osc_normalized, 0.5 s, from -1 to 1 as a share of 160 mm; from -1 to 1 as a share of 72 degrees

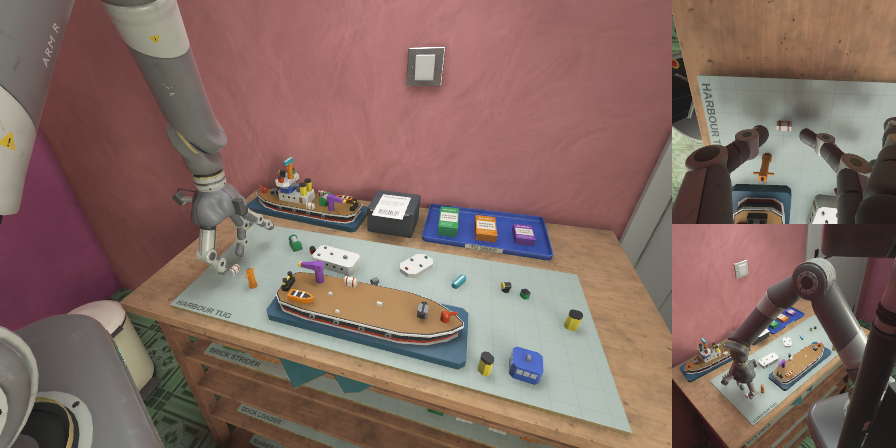R 413 350 55, -1 0 -100, 90 44 -1, 41, tips 0 -33 176, 30 125 157, 0 31 178, -30 124 157. Base. Camera 191 -269 505, 56 64 -53, 73 -68 -5

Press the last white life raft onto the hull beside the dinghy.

[0.004, -0.001, -0.029, 0.000, 0.000, 0.000, 0.46, 0.000, 0.000, 0.000, 0.000, 0.000, 0.000, 0.000, 0.000, 0.000, 0.000, 0.000, 0.000, 0.000, 0.000, 0.000]
